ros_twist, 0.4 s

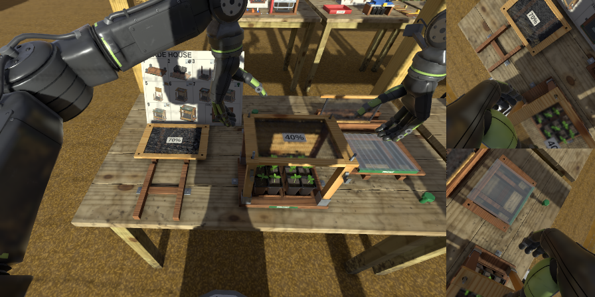R 518 -358 268, 0 57 -82, -5 -82 -57, 78, tips 15 0 124, 21 93 125, 4 93 126, -13 94 122, -28 95 107. L 513 -33 313, 2 -68 -73, 8 -73 68, 78, tips 15 0 124, 21 -93 125, 4 -93 126, -13 -94 122, -28 -95 107. Base. Head 2 48. Camera 103 5 609, 67 3 -74, 4 -100 0

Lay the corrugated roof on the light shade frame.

right_twist: {linear: {x: 0.001, y: -0.002, z: -0.001}, angular: {x: 0.00, y: 0.00, z: 0.00}}
right_gripper: {position: 0.078}
right_thumb: {thumb_x: 0.000, thumb_y: 0.000, thumb_z: 0.000}
right_index: {index_x: 0.000, index_y: 0.000, index_z: 0.000}
right_middle: {middle_x: 0.000, middle_y: 0.000, middle_z: 0.000}
right_ring: {ring_x: 0.000, ring_y: 0.000, ring_z: 0.000}
right_little: {little_x: 0.000, little_y: 0.000, little_z: 0.000}
left_twist: {linear: {x: 0.001, y: -0.002, z: 0.000}, angular: {x: 0.00, y: 0.00, z: 0.00}}
left_gripper: {position: 0.078}
left_thumb: {thumb_x: 0.000, thumb_y: 0.000, thumb_z: 0.000}
left_index: {index_x: 0.000, index_y: 0.000, index_z: 0.000}
left_middle: {middle_x: 0.000, middle_y: 0.000, middle_z: 0.000}
left_ring: {ring_x: 0.000, ring_y: 0.000, ring_z: 0.000}
left_little: {little_x: 0.000, little_y: 0.000, little_z: 0.000}
cmd_vel: {linear: {x: 0.013, y: -0.173}, angular: {z: 0.008}}
head: {pan: 0.00, tilt: 0.00}
